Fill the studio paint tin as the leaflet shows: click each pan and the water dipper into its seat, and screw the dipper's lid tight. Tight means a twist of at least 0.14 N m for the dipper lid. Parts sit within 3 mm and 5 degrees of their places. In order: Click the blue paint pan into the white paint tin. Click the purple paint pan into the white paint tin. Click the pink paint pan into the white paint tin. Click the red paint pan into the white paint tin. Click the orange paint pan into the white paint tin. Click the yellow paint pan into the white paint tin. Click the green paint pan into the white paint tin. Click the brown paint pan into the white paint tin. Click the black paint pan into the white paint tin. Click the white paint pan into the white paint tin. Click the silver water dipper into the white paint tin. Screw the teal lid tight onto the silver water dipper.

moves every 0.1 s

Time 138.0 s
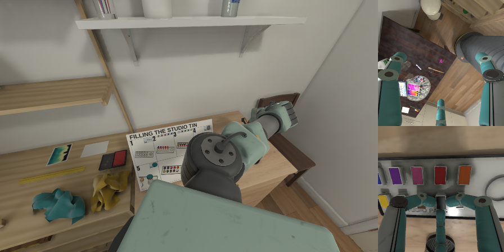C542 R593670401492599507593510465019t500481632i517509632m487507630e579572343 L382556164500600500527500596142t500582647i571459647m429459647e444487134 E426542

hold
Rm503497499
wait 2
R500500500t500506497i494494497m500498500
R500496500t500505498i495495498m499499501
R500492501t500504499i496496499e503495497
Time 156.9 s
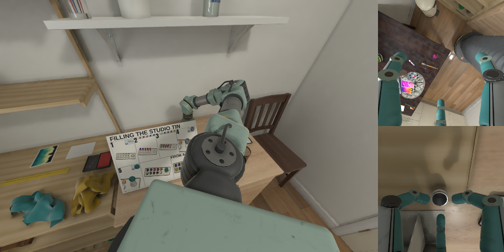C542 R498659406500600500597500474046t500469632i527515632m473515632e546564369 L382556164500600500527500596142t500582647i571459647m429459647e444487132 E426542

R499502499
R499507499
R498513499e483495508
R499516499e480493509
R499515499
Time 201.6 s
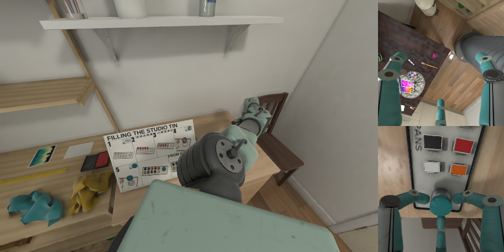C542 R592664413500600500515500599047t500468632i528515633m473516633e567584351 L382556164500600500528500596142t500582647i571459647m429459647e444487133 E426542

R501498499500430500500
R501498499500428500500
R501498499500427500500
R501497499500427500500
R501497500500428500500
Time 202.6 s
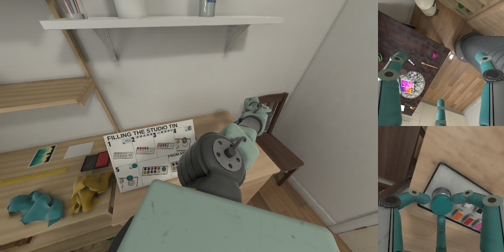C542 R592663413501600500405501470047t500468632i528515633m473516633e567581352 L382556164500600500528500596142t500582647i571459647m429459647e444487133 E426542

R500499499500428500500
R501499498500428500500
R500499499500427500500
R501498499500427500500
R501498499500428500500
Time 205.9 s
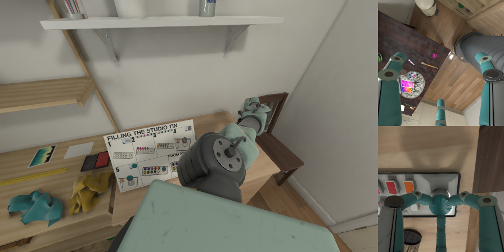C542 R592663413500600500594500467036t500473632i522512632m477514632e566581352 L382556164500600500528500596142t500582647i571459647m429459647e444487133 E426542

R501499499500568500500t500506497i492497496
R501499499500569500500t500507496i491496495m509494495
R501498499500569500500t500508497i490495495m510493495
R501498499500569500500t500508496i490494494m511493494
R501498499500569500500e501504496
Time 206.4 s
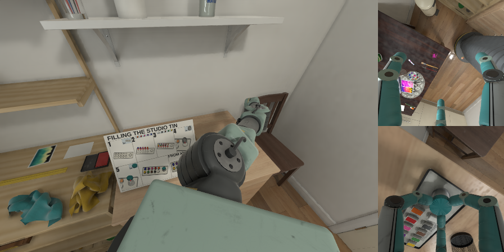C542 R593663413500600500518500402036t500474632i521513632m477514632e566582352 L382556164500600500527500596142t500582647i571459647m429459647e444487133 E426542

R501498499500569500500
R501498498500569500500
R501498498500569500500
R501498498500569499500
R501498498500570500500
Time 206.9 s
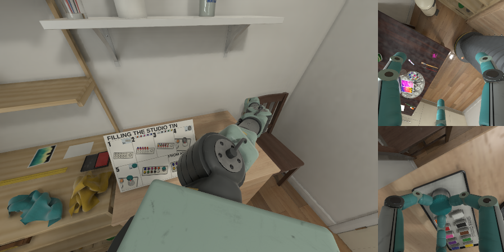C542 R592663413500600500429500430036t500474632i521513632m477514632e567583351 L382556164500600500528500596142t500582647i571459647m429459647e444487133 E426542

R501498498500570500500
R501498498500570500500
R501498498500569500500
R501498498500569500500
R501498498500569500500t500507497i489495495m510491494
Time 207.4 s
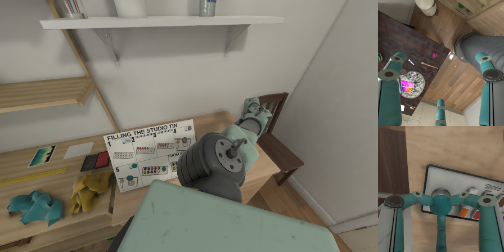C542 R592664413500600500402500520036t500474632i521513632m477515632e567583351 L382556164500600500527500596142t500582647i571459647m429459647e444487133 E426542

R500498498500569500500
R501499498500569500500
R500499498500569500500
R501499498500558500500
R501498498500538500500
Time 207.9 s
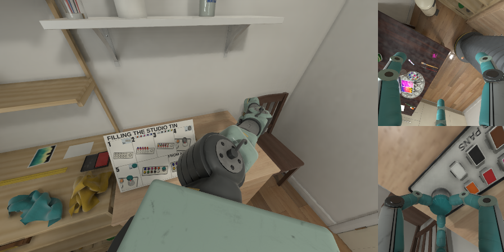C542 R592664413501600500459501591036t500474632i522512632m477514632e567584351 L382556164500600500527500596142t500582647i571459647m429459647e444487133 E426542

hold
Ri487497493
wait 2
Rt500505497i490498495m507493496
Rt500502499i496499499m503498499
Rt500499500i501500500m499500500
Rt500498500i501501500m498501500
R500499499t500497500i502502500m497501500
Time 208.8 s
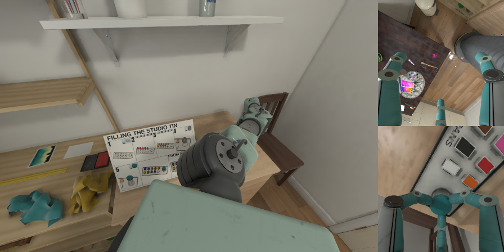C542 R592663413500600499474501597039t500473632i525512633m476516633e567584351 L382556164500600500527500596142t500582647i571459647m429459647e444487133 E426542

Rt500496500i503502500m497501500
hold
Ri502502500m499500500
R500497499
R501491499
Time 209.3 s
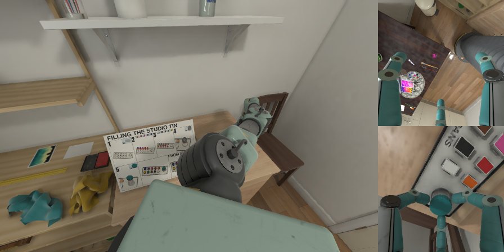C542 R592663413500600500474501597046t500469632i528515633m473516633e566584351 L382556164500600500528500596142t500582647i571459647m429459647e444487133 E426542

R501482499i500501500
R501468499e517486490
R500457498
R500449498m499499500
R501448498
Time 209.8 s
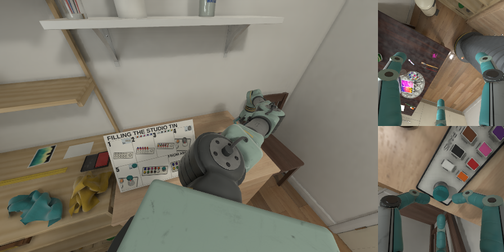C542 R592649413501600500474500597047t500469632i527515633m473516633e573578347 L382556164500600500527500596142t500582647i571459647m429459647e444487133 E426542

R501455499
R500466499
R500479499
hold
R501496499
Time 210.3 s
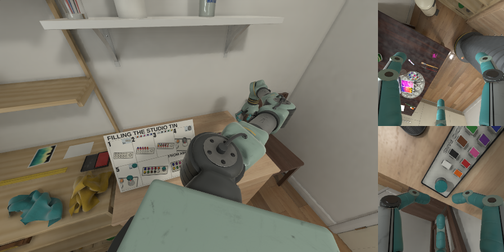C542 R592639413500600500474501597047t500469632i527515633m472515633e577570345 L382556164500600500528500596142t500582647i571459647m429459647e444487133 E426542

hold
hold
hold
hold
hold
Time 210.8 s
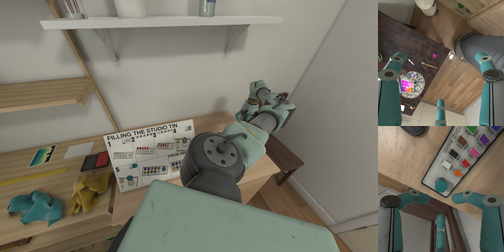C542 R592639413500600500474500597047t500469632i527515633m472515633e577570345 L382556164500600500528500596142t500582647i571459647m429459647e444487133 E426542

hold
hold
hold
hold
hold
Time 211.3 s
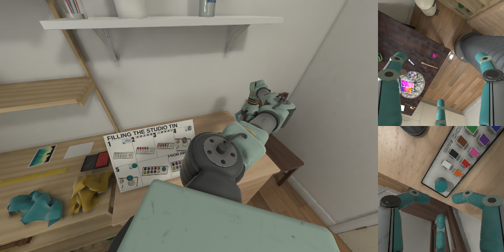C542 R592639413500600500474501597047t500469632i527515633m472515633e577570345 L382556164500600500527500596142t500582647i571459647m429459647e444487133 E426542

done
